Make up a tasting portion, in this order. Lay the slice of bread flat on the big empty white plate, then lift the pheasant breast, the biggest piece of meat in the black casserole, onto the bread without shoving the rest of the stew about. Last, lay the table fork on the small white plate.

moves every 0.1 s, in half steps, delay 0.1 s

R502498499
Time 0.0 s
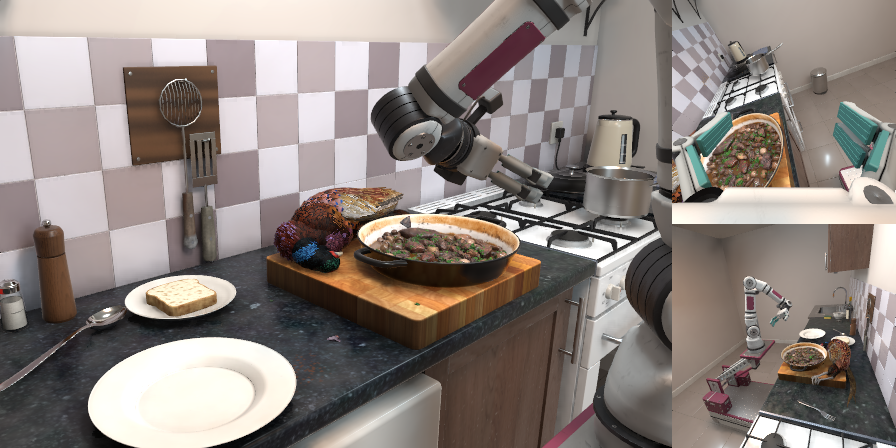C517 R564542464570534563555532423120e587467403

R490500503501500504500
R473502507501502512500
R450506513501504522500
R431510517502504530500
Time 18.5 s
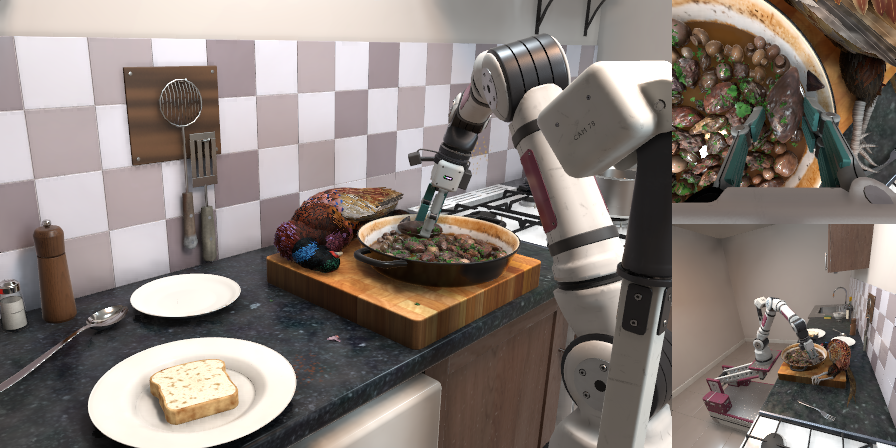C517 R546587543472595512511491599048e564508450

R502432499
R503448498
R502464496
R500480497
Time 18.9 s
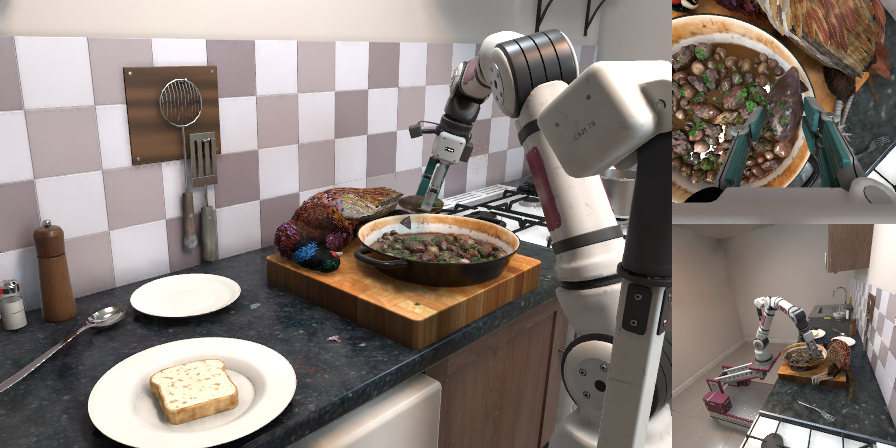C517 R546573543472595512511491599048e565507448

hold
hold
hold
hold
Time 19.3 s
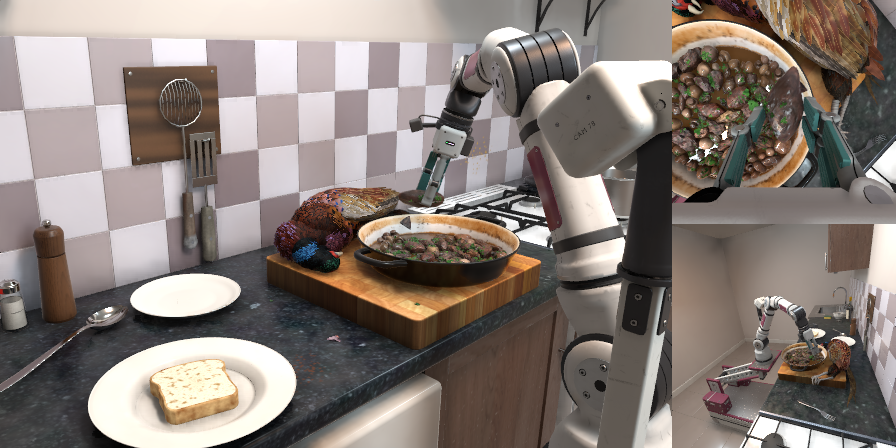C517 R546571543472595512511491599048e566507448

hold
R488492484500498500500
R474488464500496500500
R458486441499492498500
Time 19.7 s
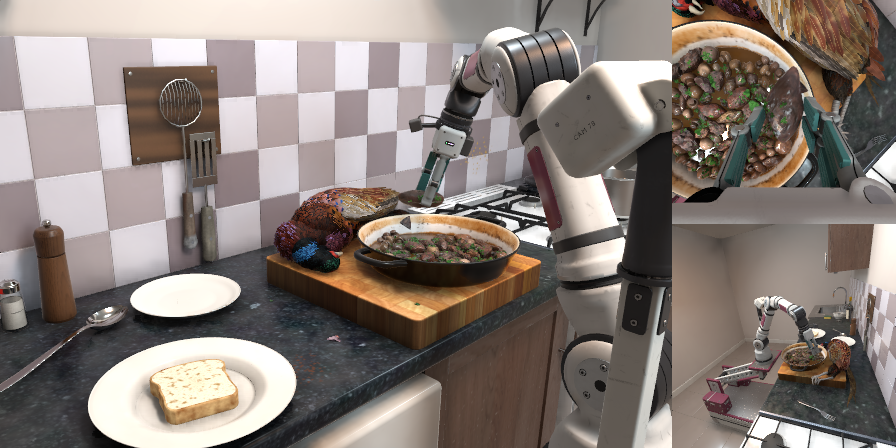C517 R545571542471595512511491599048e566507447

R447486425499490498500
R440490415500490500500
R437494412500488500500
R435496409500488500500
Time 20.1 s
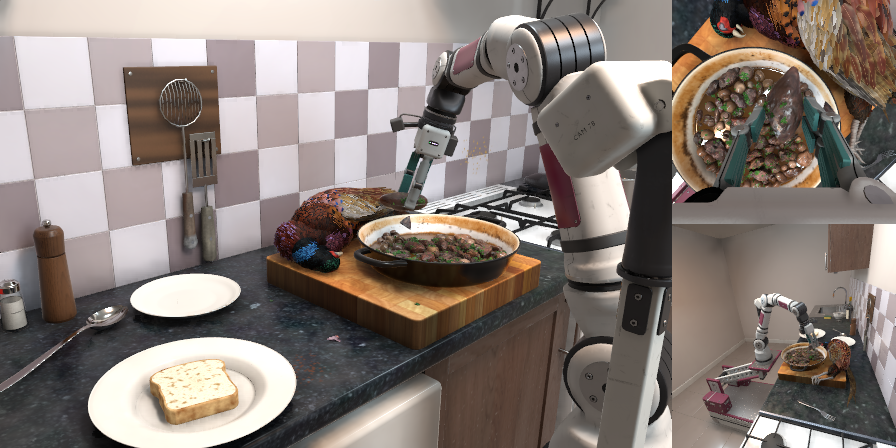C517 R534569527472595510504491599048e569502436

R435496409499488498500
R436494410497488500500
R435496412498488501500
R437496412500488500500
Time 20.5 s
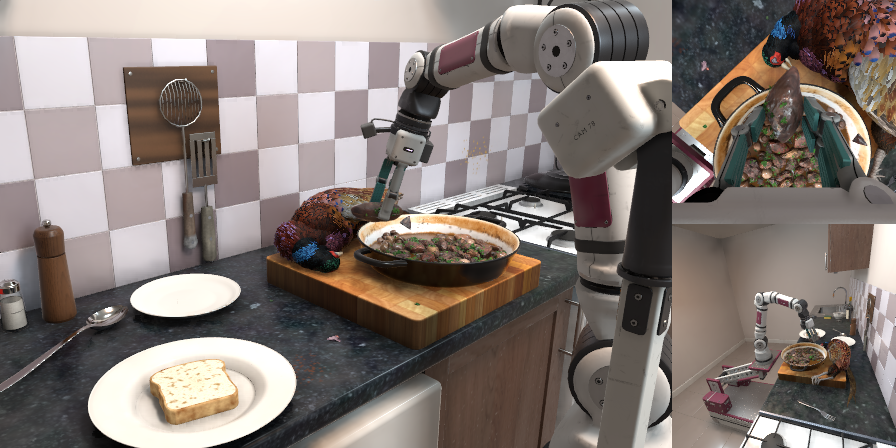C517 R519569508472596507495491600048e575498425

R437496412500488500500
R437496412498488501500
R436496410498488501500
R436494410498488501500
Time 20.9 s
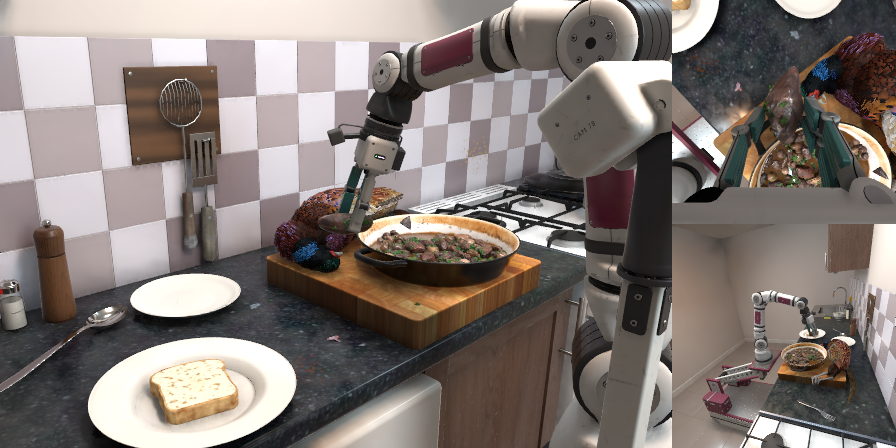C517 R505569489471596504487491599048e579497420

R435496412500488500500
R436500413500490500500
R435502412498490501500
R437504412500488503500
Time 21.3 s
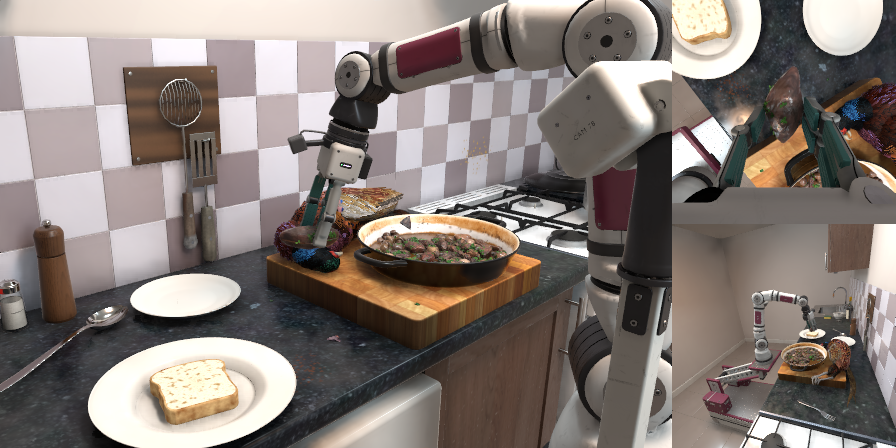C517 R490570470471596502478492597048e578497417

R436508410500488503500
R438510414500488503500
R437516412500488500500
R440520415500488500500
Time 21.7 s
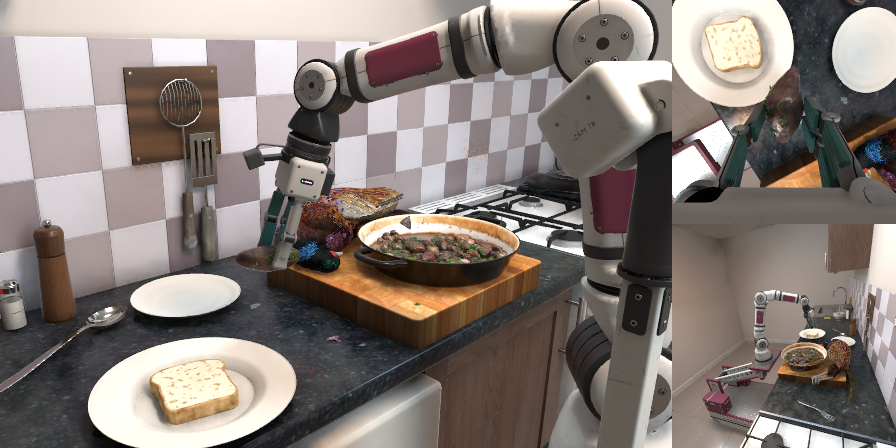C517 R476572451470595499470492595048e573498416

R438524416500488503500e456510483
R438528416500488503500
R442536419500488503500
R456552438500492503500
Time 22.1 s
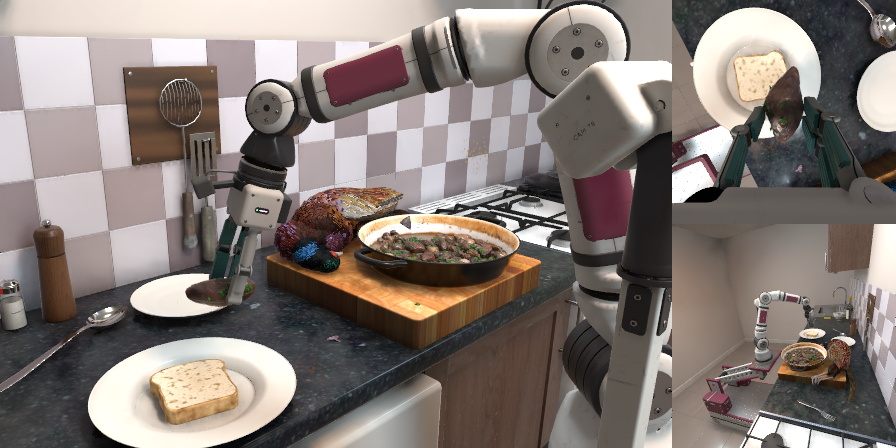C517 R462578432471596497462491592048e563500412

R467564454
R484556474498498501500
R497538490
R503516500
